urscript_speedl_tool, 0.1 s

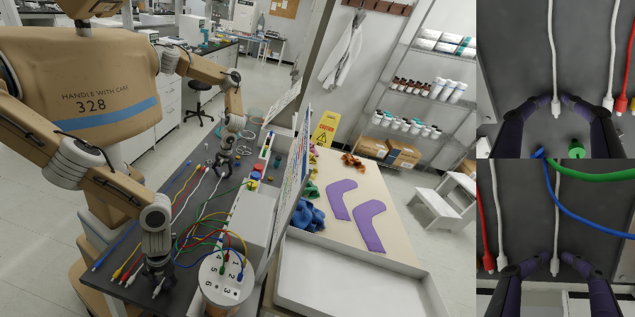R -123 737 338, -1 100 0, 96 1 -27, 17, tips 0 -17 146, 0 17 146. L 33 737 886, -1 100 0, -96 -1 27, 17, tips 0 17 146, 0 -16 146. Base. Camera 752, 9 57 82, 99 -16 0

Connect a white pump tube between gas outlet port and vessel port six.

speedl(in_tool([0.000, 0.000, 0.000, 0.00, 0.00, 0.00]), a=5) # right
rq_move(239) # right
set_thumb([0.000, 0.000, 0.000]) # right
set_index([0.000, 0.000, 0.000]) # right
speedl(in_tool([0.000, -0.002, 0.011, 0.00, 0.00, 0.00]), a=5) # left
rq_move(239) # left
set_thumb([0.000, 0.000, 0.000]) # left
set_index([0.000, 0.000, 0.000]) # left
set_base([0.000, 0.000, 0.00])
